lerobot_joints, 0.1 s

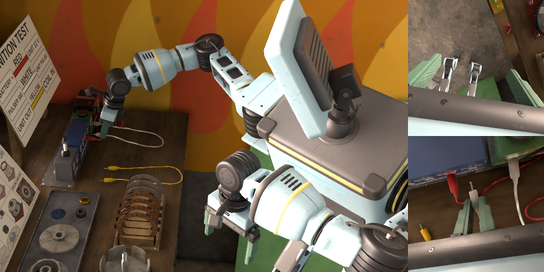R joints 99 117 -90 92 92 -58 24, 236 -762 870, 17 -20 -96, -74 -67 0, 11. L joints 132 7 -85 94 -76 96 -92, 430 -39 1034, 0 0 -100, 0 -100 0, 110. Torso joints 387. Base. Camera 1122 470 1902, -62 -55 -56, -69 72 7
{"right_j1.pos": 98.8, "right_j2.pos": 117.1, "right_j3.pos": -90.1, "right_j4.pos": 91.9, "right_j5.pos": 91.7, "right_j6.pos": -58.2, "right_j7.pos": 24.5, "right_grip.pos": 10, "left_j1.pos": 132.4, "left_j2.pos": 7.3, "left_j3.pos": -84.6, "left_j4.pos": 93.9, "left_j5.pos": -75.6, "left_j6.pos": 96.1, "left_j7.pos": -91.9, "left_grip.pos": 100, "t1.pos": 387.3, "forward.pos": 0.0, "left.pos": 0.0, "turn_left.pos": 0.0}

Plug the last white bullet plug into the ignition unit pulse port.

{"right_j1.pos": 98.9, "right_j2.pos": 116.7, "right_j3.pos": -90.0, "right_j4.pos": 91.0, "right_j5.pos": 92.2, "right_j6.pos": -58.5, "right_j7.pos": 23.8, "right_grip.pos": 0, "left_j1.pos": 132.4, "left_j2.pos": 7.3, "left_j3.pos": -84.6, "left_j4.pos": 93.9, "left_j5.pos": -75.6, "left_j6.pos": 96.1, "left_j7.pos": -91.9, "left_grip.pos": 100, "t1.pos": 387.3, "forward.pos": 0.1, "left.pos": -0.1, "turn_left.pos": 0.0}
